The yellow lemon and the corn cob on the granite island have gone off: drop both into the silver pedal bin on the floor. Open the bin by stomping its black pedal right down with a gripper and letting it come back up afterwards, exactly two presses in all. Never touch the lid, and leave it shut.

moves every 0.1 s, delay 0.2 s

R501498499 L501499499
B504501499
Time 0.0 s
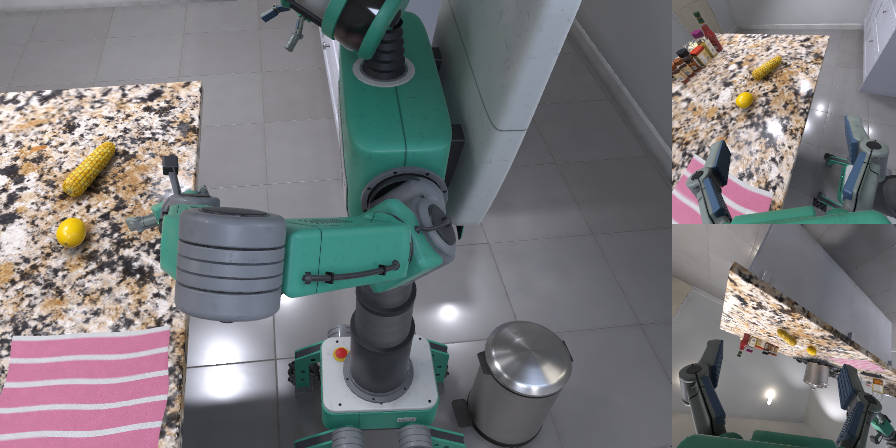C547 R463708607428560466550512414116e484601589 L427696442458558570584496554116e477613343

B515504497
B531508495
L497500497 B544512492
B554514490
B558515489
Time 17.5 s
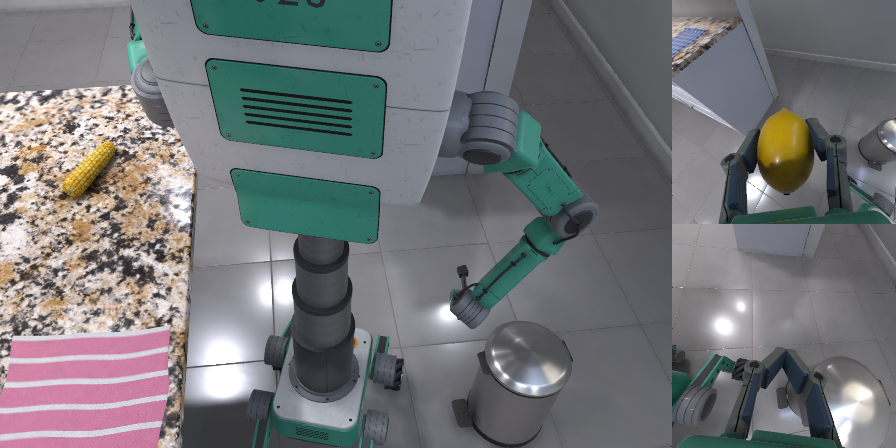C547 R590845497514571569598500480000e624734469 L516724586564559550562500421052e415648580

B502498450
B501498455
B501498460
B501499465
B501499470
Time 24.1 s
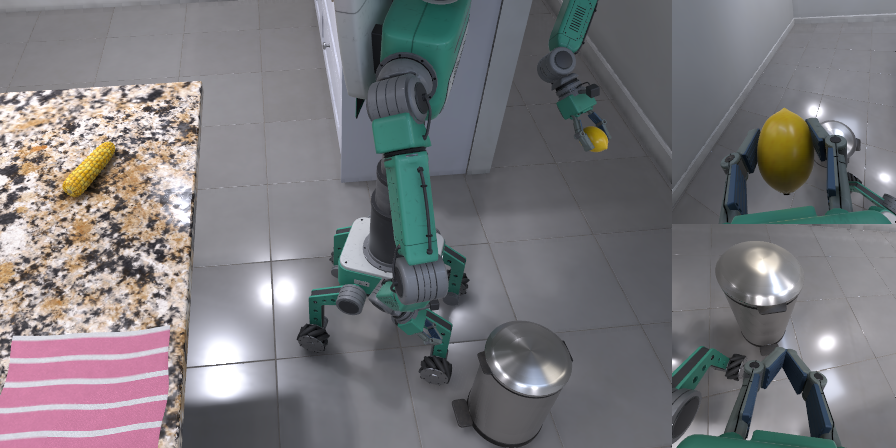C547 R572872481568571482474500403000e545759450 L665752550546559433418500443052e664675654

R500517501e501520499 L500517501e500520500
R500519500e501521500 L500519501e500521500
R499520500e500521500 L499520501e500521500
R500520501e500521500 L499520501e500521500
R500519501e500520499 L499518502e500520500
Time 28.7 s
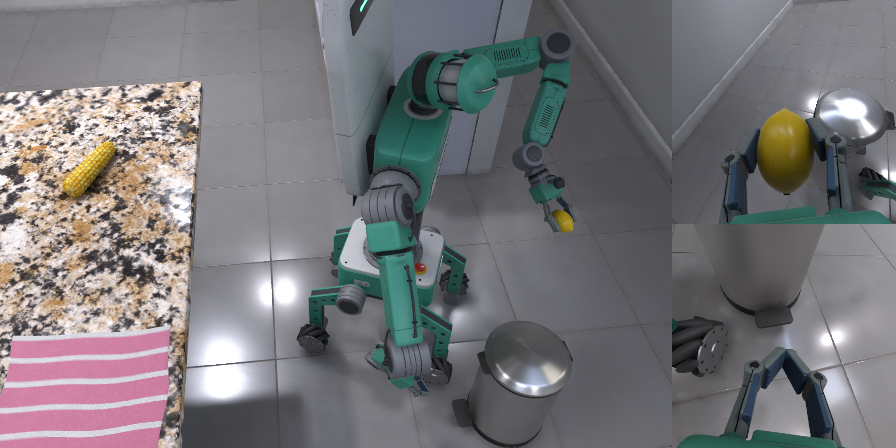C547 R572945481568571482474500403000e545835449 L665825550546558433418500443052e664749654

hold
hold
hold
hold
R507503500500500502500 L496504499499501500500
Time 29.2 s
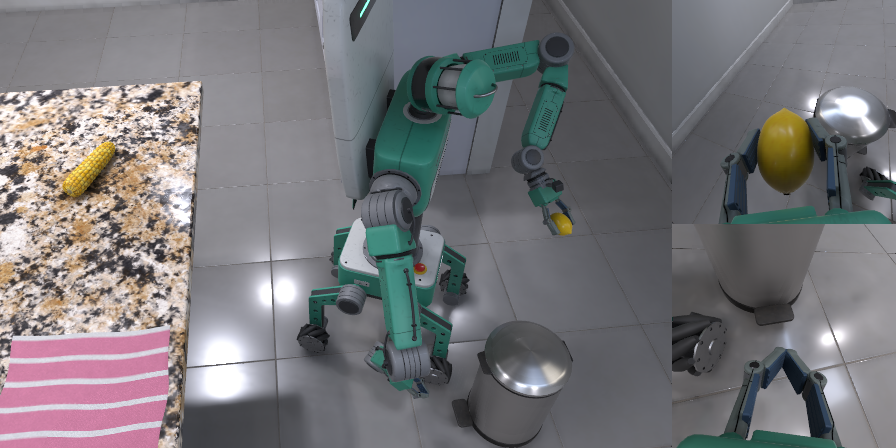C547 R572948481568571482474500403000e545837449 L665827550546558433418500443052e664751655

R516507499501500504500 L490511497499502501500
R530513498502500508500 L483522493498504502500
R539518497503501511500 L477529489498506502500
R546521497503501513500 L471536485497507502500
R546523498504501513500 L469537482497507502500
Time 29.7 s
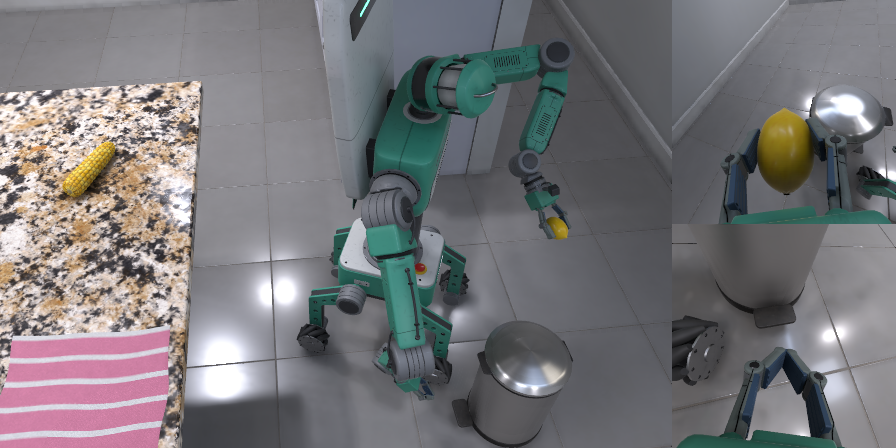C547 R580952481562576483474500403000e552836450 L660834547542558430416497446052e665761651

R540526498503500511500 L468536479497507502500
R532527499502500508500 L469534477498507502500
R521527500 L471532475498507502500
R512526501 L475528476498506501500
R504523501500500501500 L481520482499505501500
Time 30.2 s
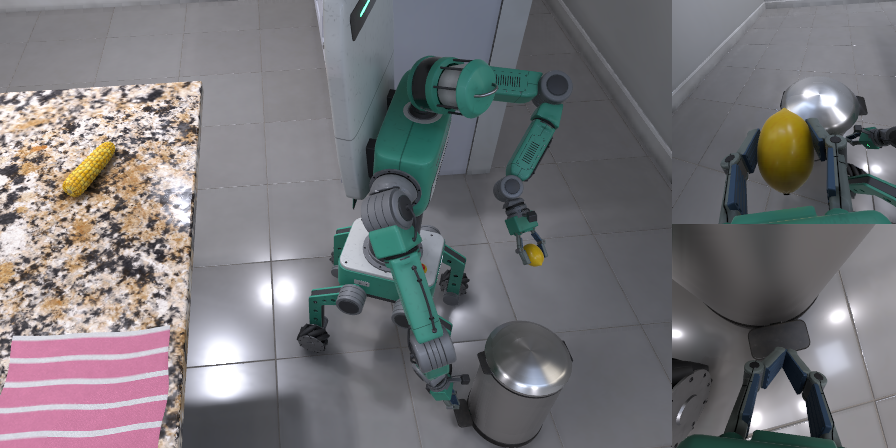C547 R601966480548587487473500404000e564840461 L645853536531556424410492457052e665782640

R502519501 L487512488
R500518500e490517526 L494505494
R500521500e488519531
R500517500e490517529
R500512500e492512523
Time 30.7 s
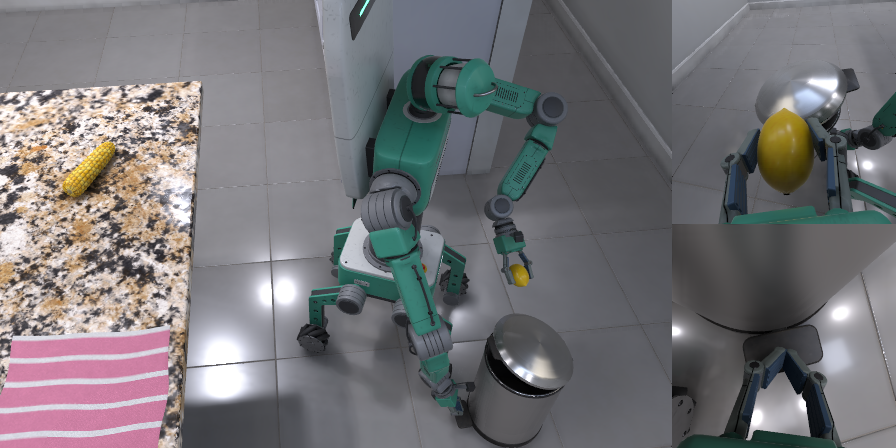C547 R603976480547588487473500404000e561848473 L638862529526556421408491463052e663789633

hold
R500499500
hold
hold
hold
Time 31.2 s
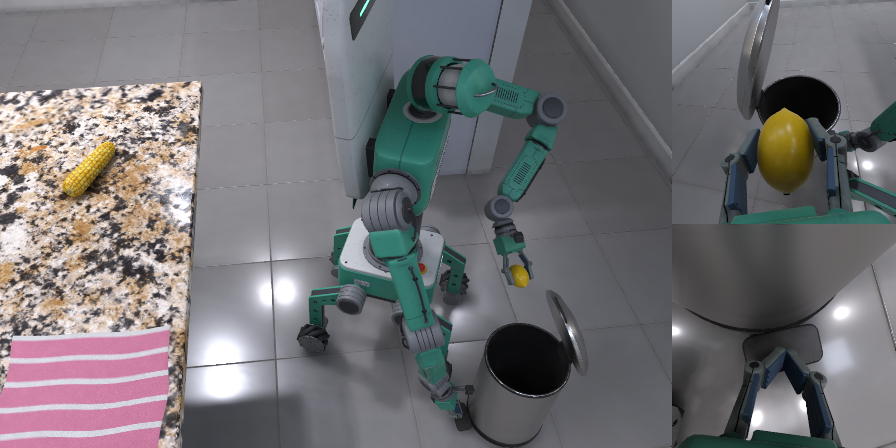C547 R603980480546588487473500404000e559850476 L638862529526556421408491463052e663789633

hold
L499500500
L498505496
L497513490
L494524481
L492533473
L490537465499501500500
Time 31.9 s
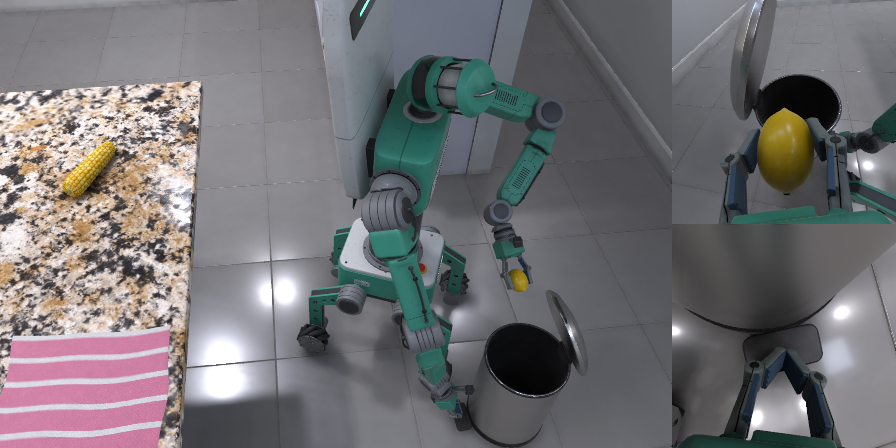C547 R603980480546588487473500404000e559850476 L636869523526556421408491463052e661794629

L492535459500502499500
L495531454501503498500
L500526451502503496500
L506521454502503495500
L511516460503504495500
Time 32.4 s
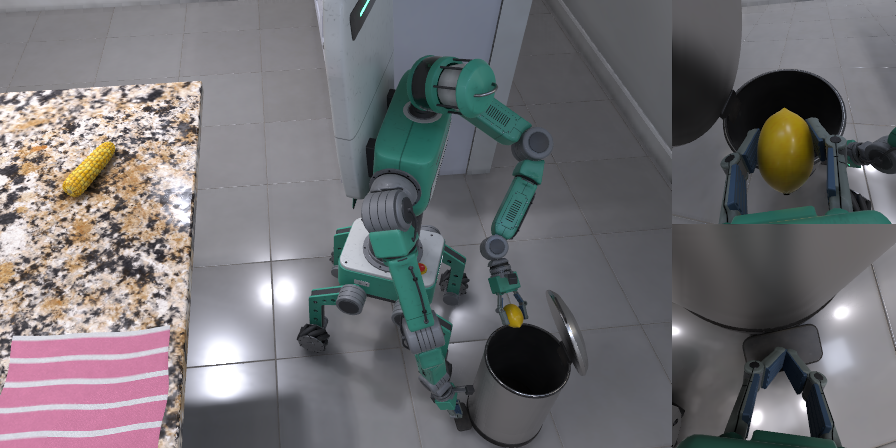C547 R603980480546588487473500404000e559850476 L634886500525556421406495466052e649808610

L512511472503503497500
L509505482502502498540
L505502493501501499540
L501499498500500499540
L500498501500500500540
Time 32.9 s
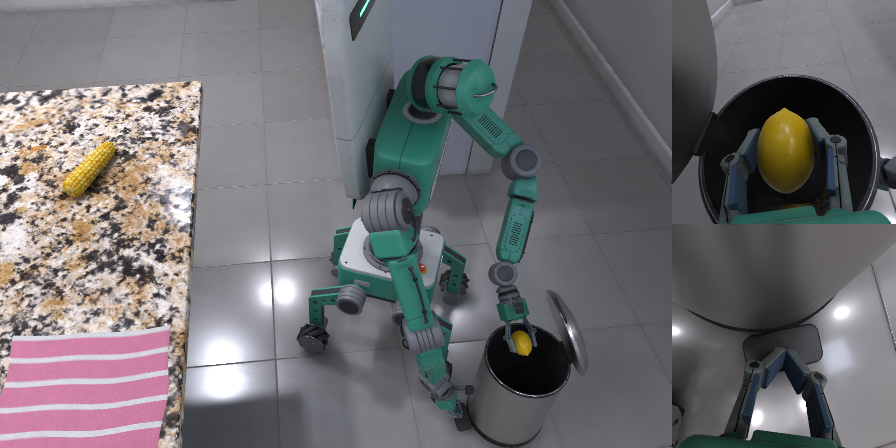C547 R603980480546588487473500404000e559850476 L639891489524558422405500470061e640809598

L500498501500500500523
hold
hold
hold
hold
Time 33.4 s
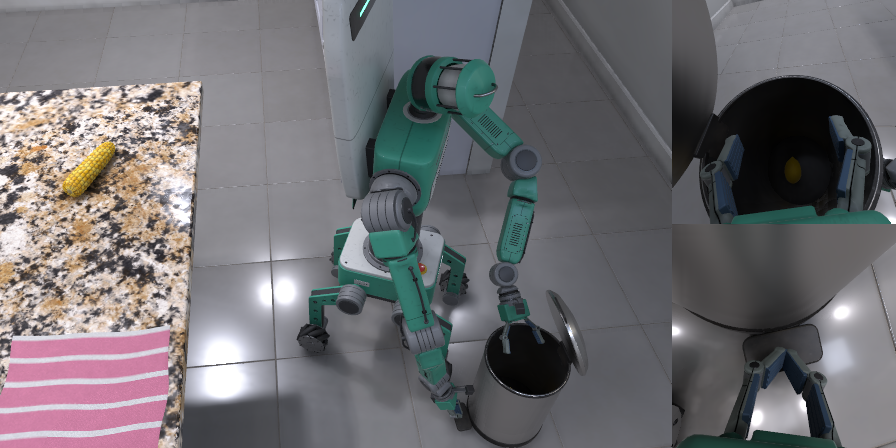C547 R603980480546588487473500404000e559850476 L639891489525557422405500470095e640809598

hold
hold
hold
L500499500
hold
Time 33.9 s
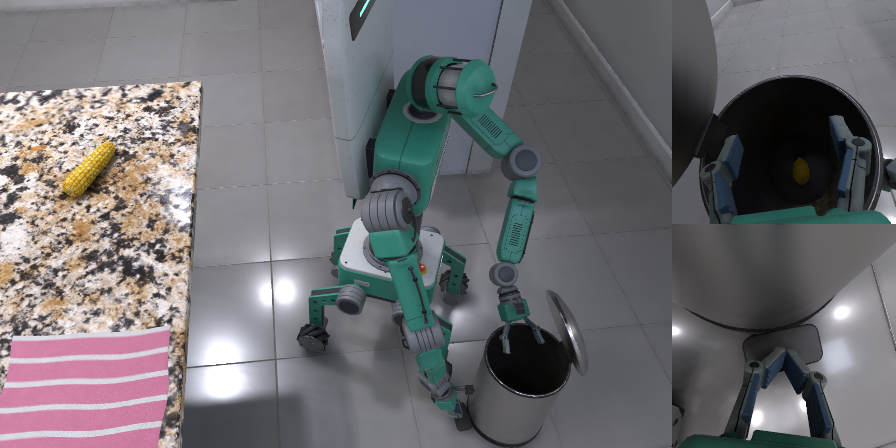C547 R603980480546588487473500404000e559850476 L639891489525558422405500470095e640809598

hold
L500499500
hold
L499498501
L494494504499498501500e502496500
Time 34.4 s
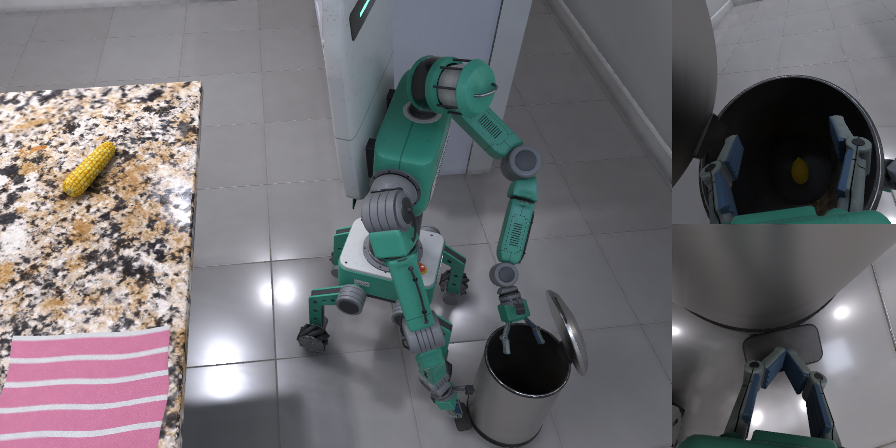C547 R603980480546588487473500404000e559850476 L639891489525558422405500470095e640809598

L489488508498495502500
L482478515497491503500
L479470523496487505500
R500499500 L480464530496484506500
L486461535496482506500
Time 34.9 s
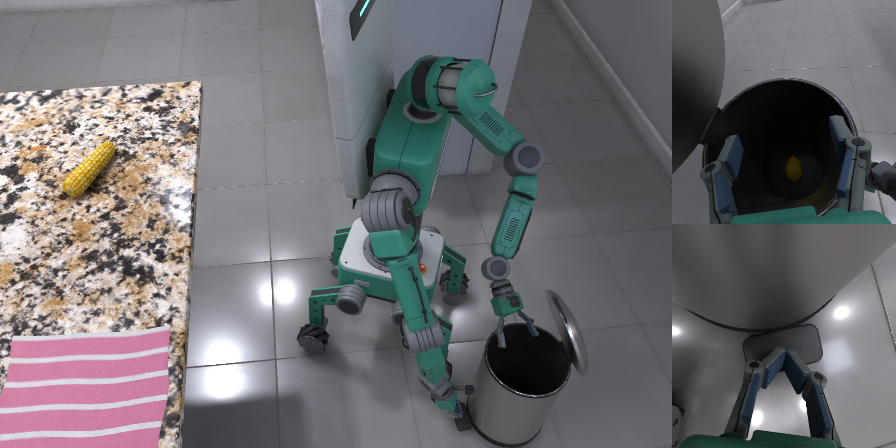C547 R603980480546588487473500404000e559850477 L631882497533556424410493456095e644807602

L496460538495482505500
L505460540495483504500
R500498500 L513461540496484503500
R500496500 L518461539497485502500
R500491500 L523462538498486502500e517483527
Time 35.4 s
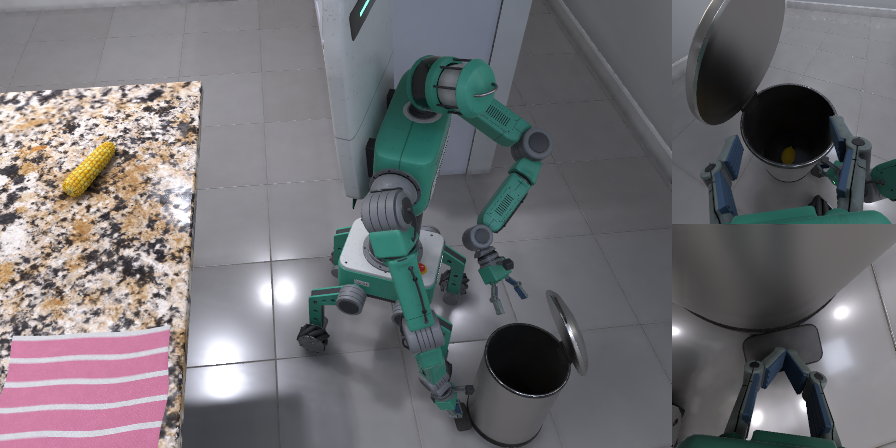C547 R603980480546588487473500404000e559850476 L631864515548554431426483435095e652804615

R500485500 L527462537498486501503
R500479500 L530462535498487500500
R499474499 L531462534499488500505
R495470499 L532461532499489500500
R490468499500500499500 L532461531500489500500
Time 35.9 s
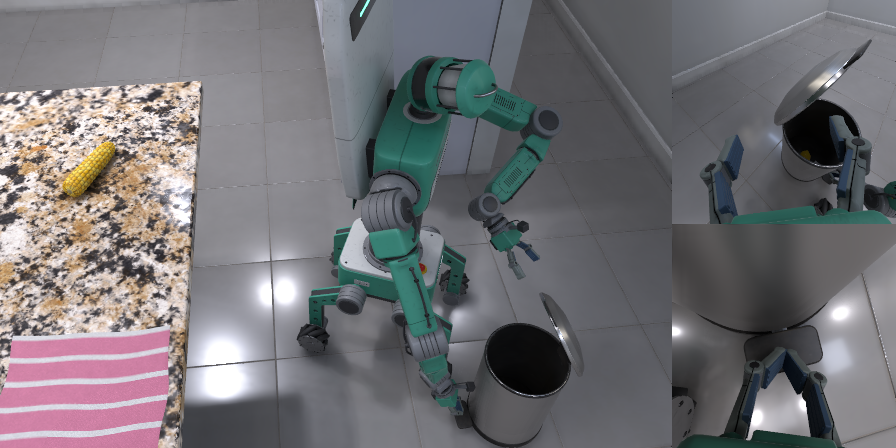C547 R603972480547588487473500404000e561844465 L645845533561553442443479421100e660795630

R480468500499500496500 L533460529500489500503
R471469500498499493500 L533459528501490499505
R461472502498499490500 L532458526501490499500
R457475503497499488500 L531457524501491499500
R454477503497499487500 L531456522501491499500
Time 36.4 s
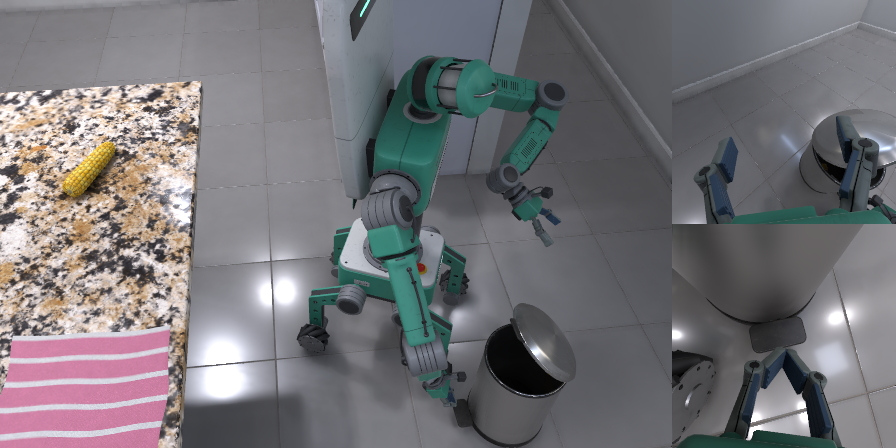C547 R591957480553583485474500404000e554836450 L661825548571554454458479412105e665782645

R458479503497500487500 L530454521502491499504
R467484503498500490500 L529453519502491499500
R478489503498500493500 L528452518502492499500
R489494501 L527451516503492500500
L525449515503492500504
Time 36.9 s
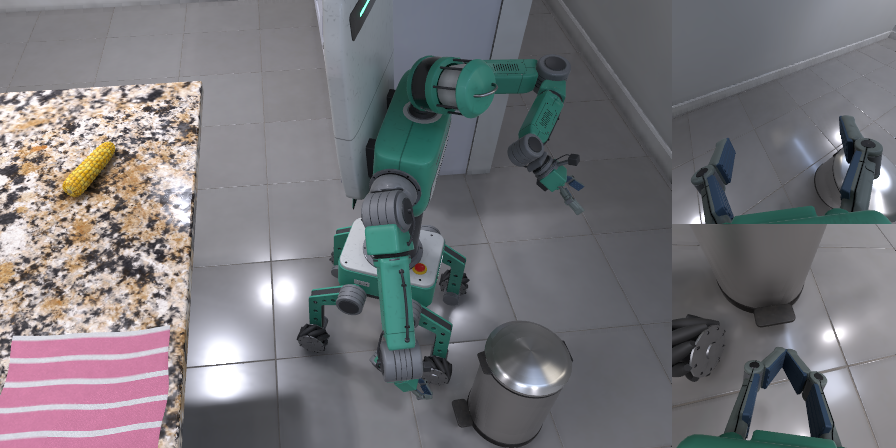C547 R573948481567572482474500403000e540837447 L677802558578554467472483406109e665766655

L522448512503493499500
L521447511503493499500
L520445509504493500500
L518444507504493500500
L515444505504494500500
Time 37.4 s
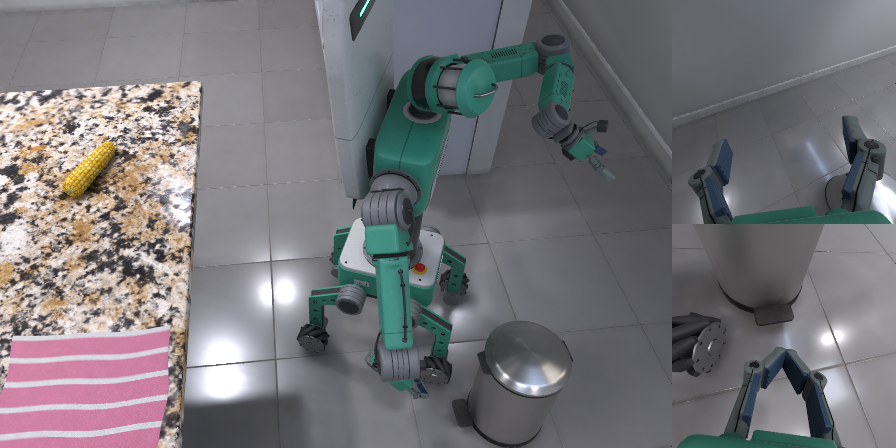C547 R572948481568571482474500403000e539837448 L689776564581555481484489402113e663750657

L513444504503494500500
L510443502503494500500
L509444500504495500500
L507445499504495500500e485464483
L505449499504496500500e484465484
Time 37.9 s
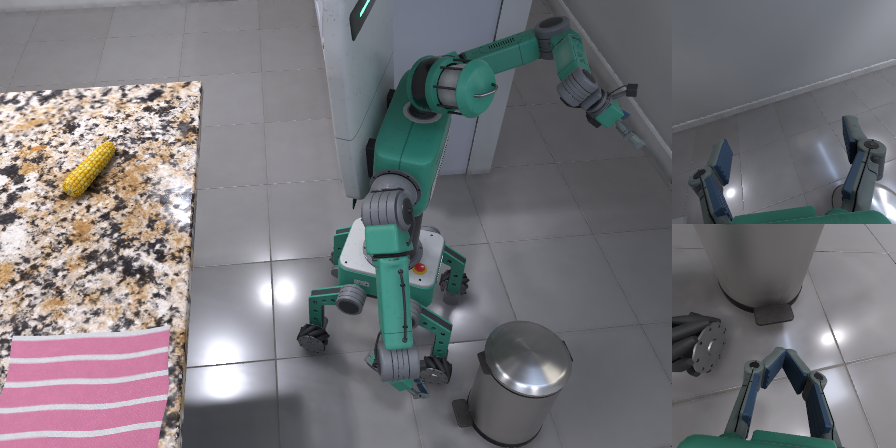C547 R572948481568571482474500403000e539837448 L696744565582557494495496400113e658734651

L503460499503497499500e484470488
L502474499501498500500e487477492
L501487501e492487496
hold
L500499502500500499500
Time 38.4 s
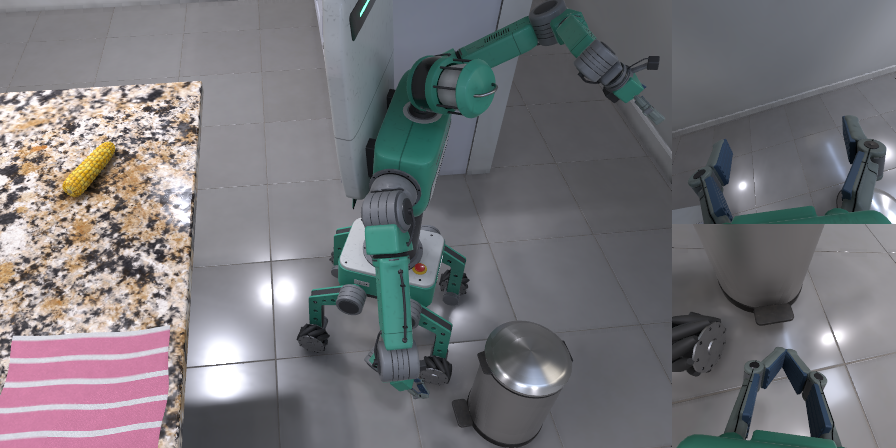C547 R572948481568571482474500403000e540837448 L698730564582558500500500400113e651720646

hold
L499499501
hold
hold
L499499502
R499498499
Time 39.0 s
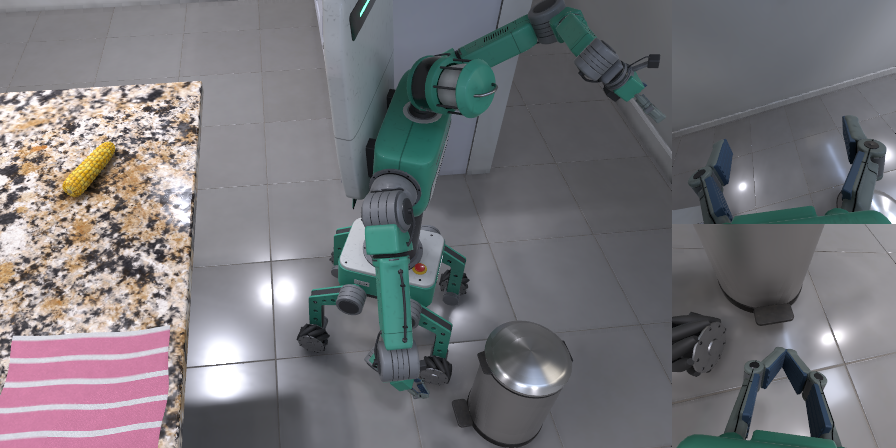C547 R572948481568571482474500403000e540837448 L698730564582557500500500400113e651720646

hold
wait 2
B499500498
B496502493
B493504485
B488506476
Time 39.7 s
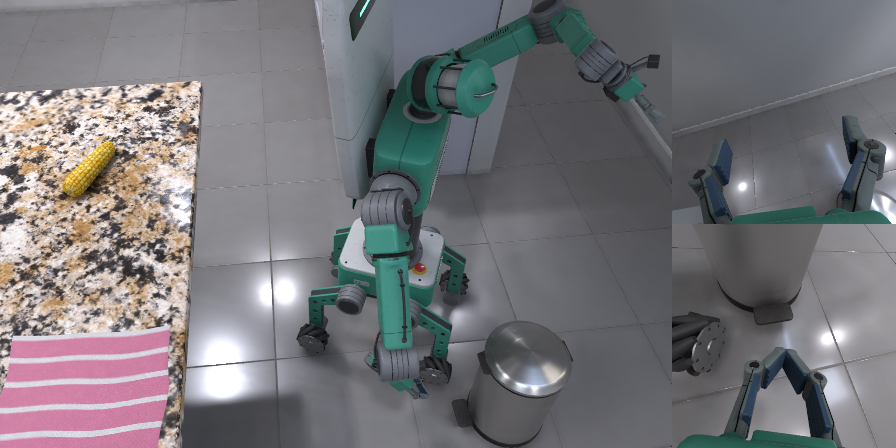C547 R570948481568571481473500404000e538837448 L697730563582557499499500400113e651720646

B484508467
B480510459
B477513452
B474515445
B471516438
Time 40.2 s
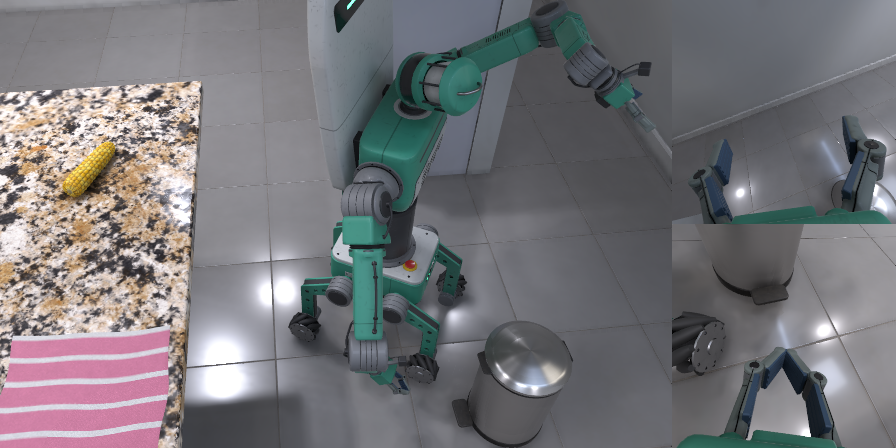C547 R552948486565571473462500408000e515837457 L687730552581557489487500401113e652720640

B468518432
B466519426
L499498502500500500503 B464521422
B463522419
B461523416
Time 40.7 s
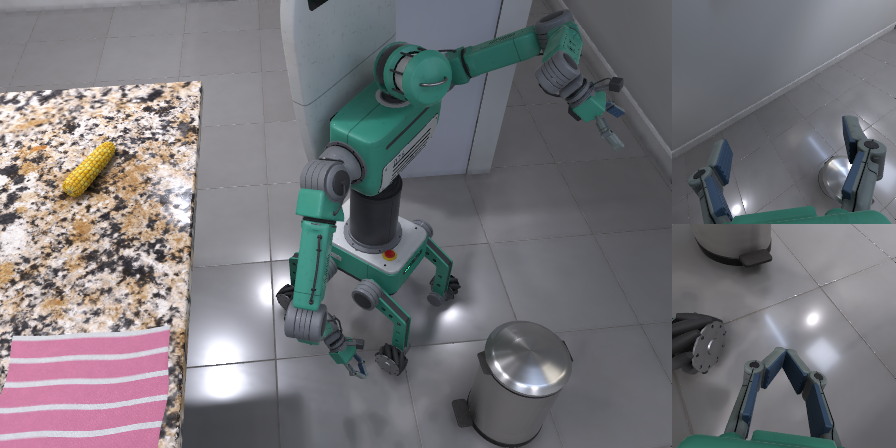C547 R516948503556571458440500420000e474837484 L664730533576557469463500407113e652720627

B460523414
B460523413
B460523413
B460523414
B460523415
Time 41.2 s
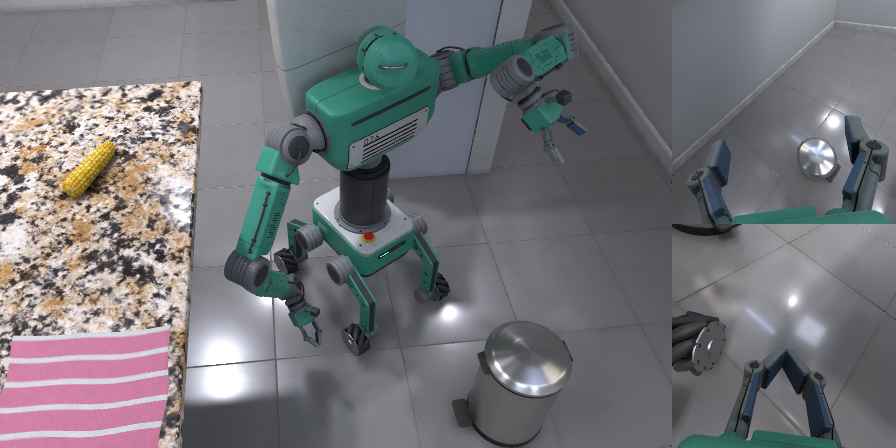C547 R480948535541571443419500442000e434837530 L630730519563557448436500423116e647720612

B461523417
B463522420
B465520424
B467519429
B470517435
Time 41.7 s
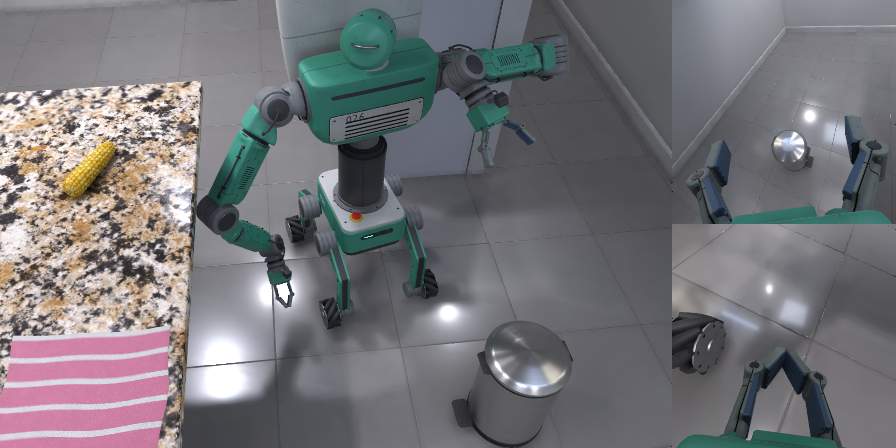C547 R454948578521571433404500471000e410837583 L591730516543557431415500447116e638720600

B473515441
B476513448
B479511456
B482509463
B486507471
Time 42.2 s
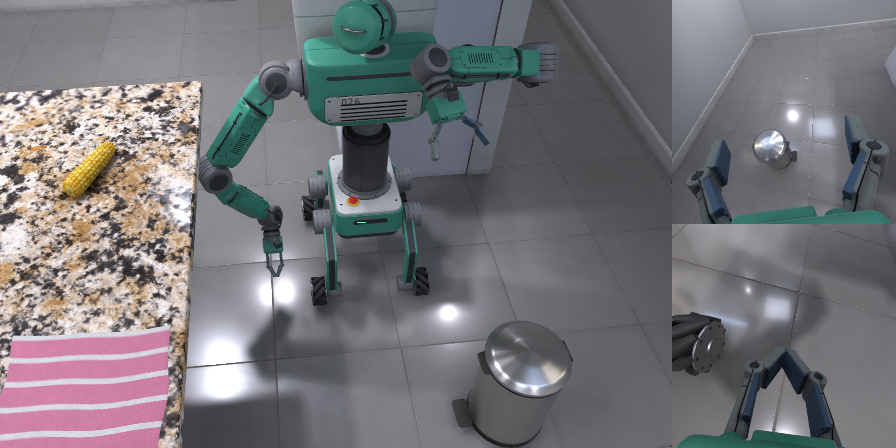C547 R447948605508571430401500488000e403837623 L570730519530557424407500463116e630720593

B490505479
B495503488
B498500494
B501493493
B503483484
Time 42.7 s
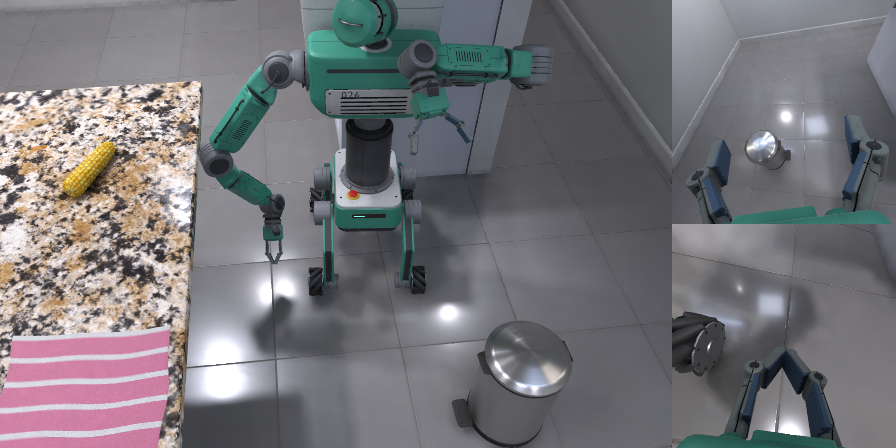C547 R445948616504571430400500495000e403837636 L562730521525557422405500470116e626719591

B504472473
R499501500 B504462463
B505454455
B506446447
B506440440
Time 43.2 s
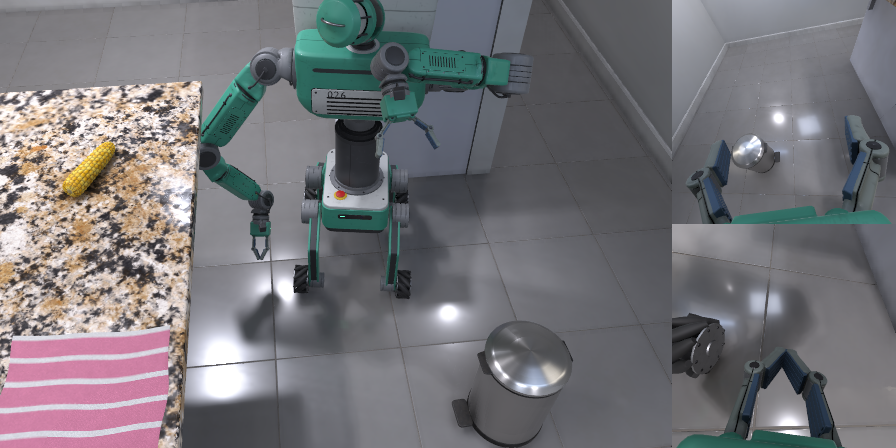C547 R421947625495571430400500507000e385837648 L526730517515557419402500482116e602719579

B506435435
B506431431
B506429428
B506429428
B506429429
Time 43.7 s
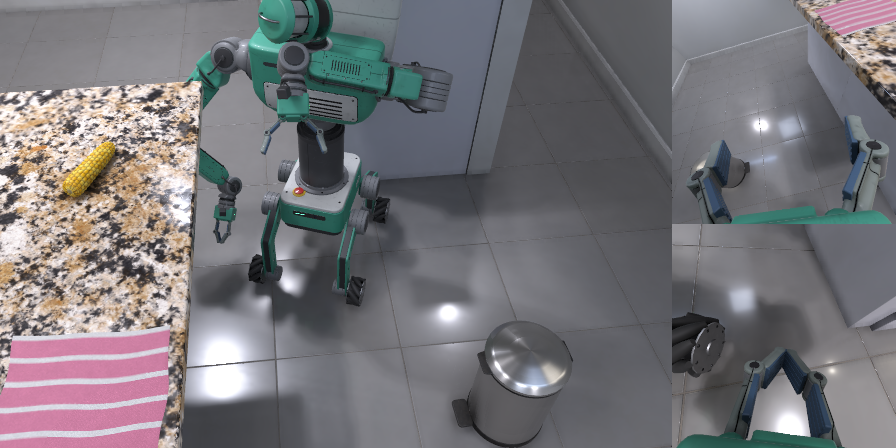C547 R379948651478571433405500531000e351837681 L455730520495557418400500506116e546719564

B506432432
B506436436
B506442442
B505448448
B504457456
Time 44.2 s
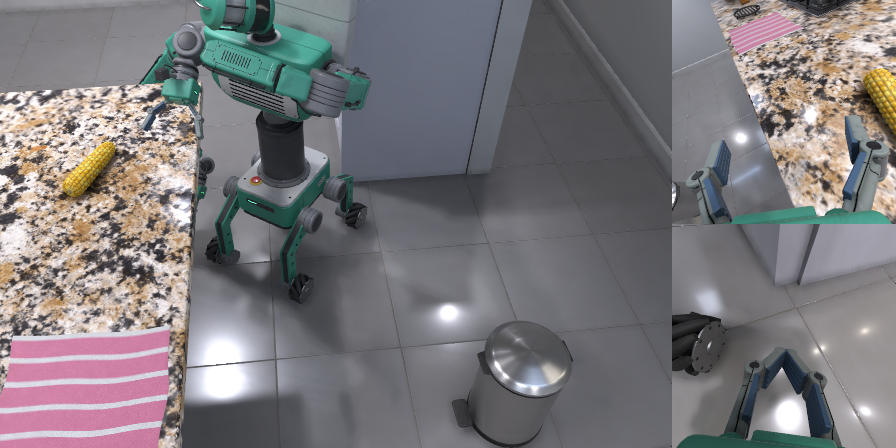C547 R348948681465571439414500550000e324837722 L394730538478557421404500527116e487719561

B504466465
B503476475
B502485485
hold
hold
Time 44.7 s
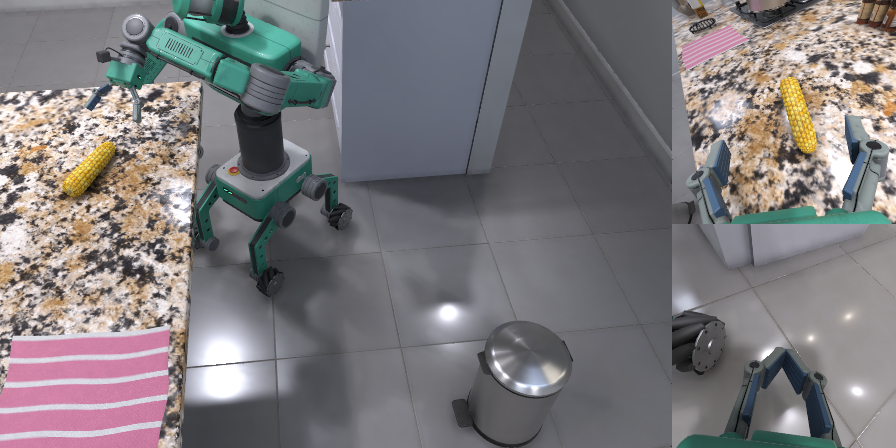C547 R334948701458571444420500560000e316836743 L364730553469557424407500538116e459720565

hold
hold
hold
L496505501
L493513498500499500500
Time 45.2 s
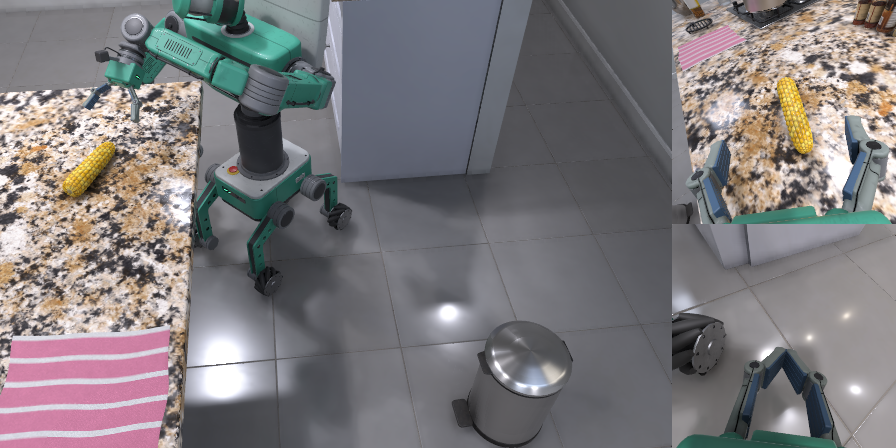C547 R335947700458571444420500560000e316837743 L365730553469557424407500538116e459720565

L488525492
L485533487500499500500
L486536481
L489533478
L492526478
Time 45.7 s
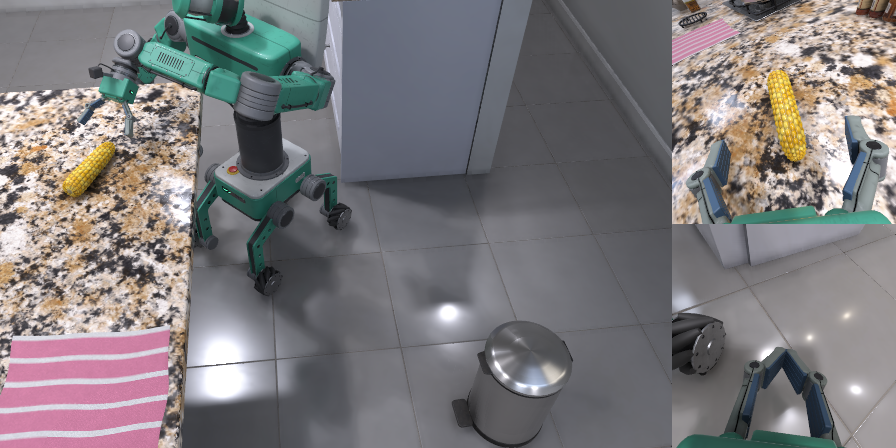C547 R334948701458571444420500560000e316837743 L357745547470558424407500536116e454726563

L493520480
L495512485
L498506491
L500502496
hold
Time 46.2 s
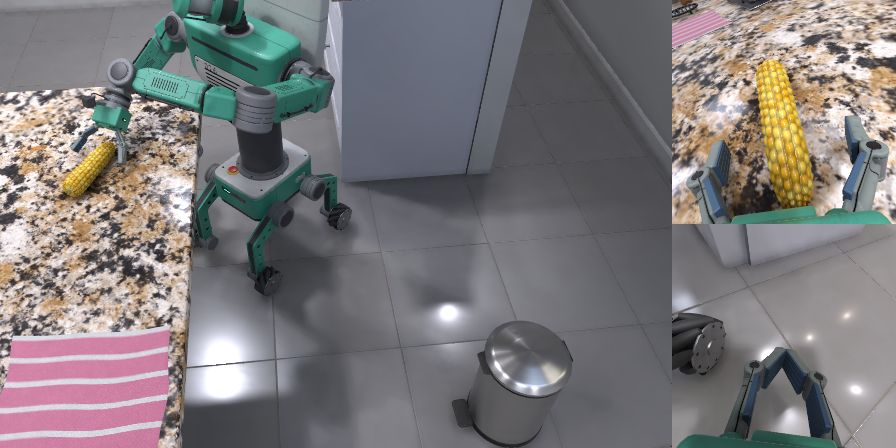C547 R334948701458571444420500560000e316837743 L354753539470557424407500536116e453732560

hold
L502498500500500500460
L502498500500500500460
L501498500500500500460
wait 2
L502498501500500500460
L502498501500500500461
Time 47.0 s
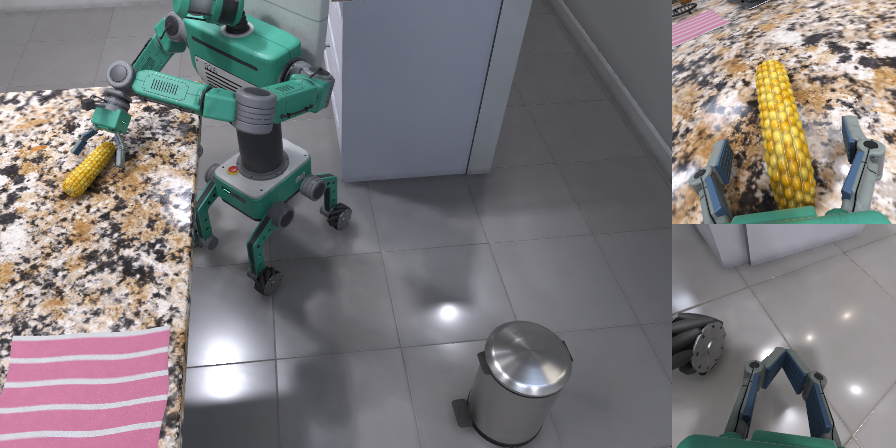C547 R334948701458571444420500560000e316837743 L354754538470558424407500536078e453732560

hold
L501499500
hold
hold
hold
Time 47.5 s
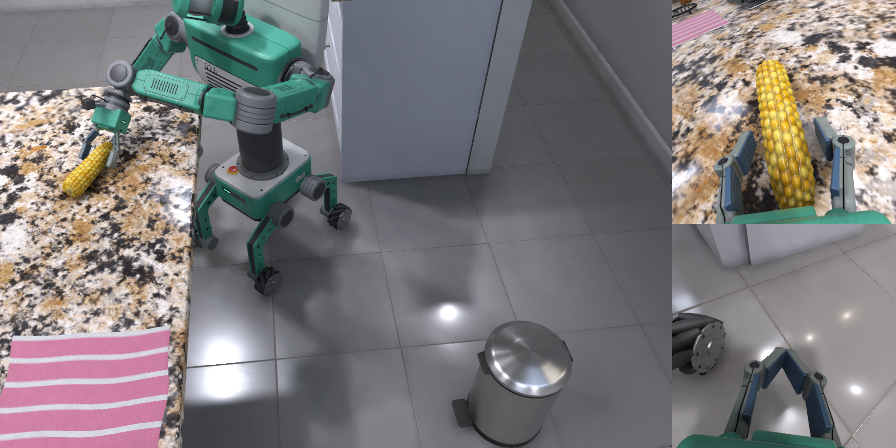C547 R334948701458571444420500560000e316837743 L354754538470558424407500536046e453732560

hold
L501499500500500500494
hold
hold
hold
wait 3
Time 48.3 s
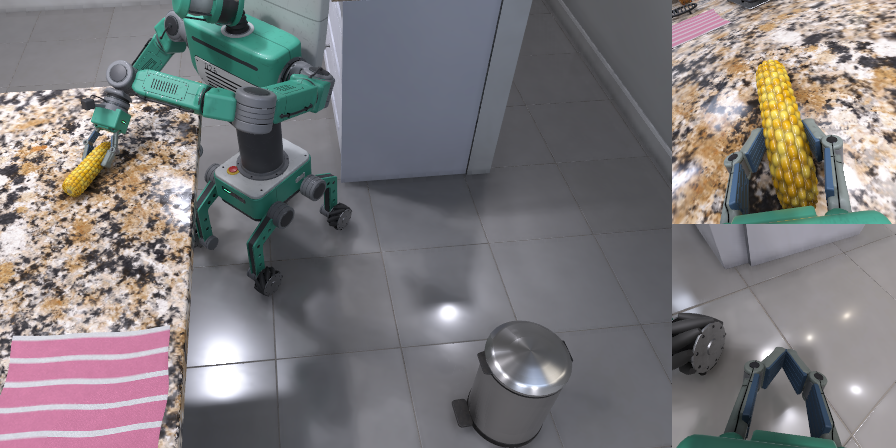C547 R334948701458571444420500560000e316837743 L354754538470558424407500536044e452732560

L502494501
L502487502
L503475505499501501500
L504466508499502501500
L505460515500506500500
L506459523500510500500
L508464535500513500500e511488502
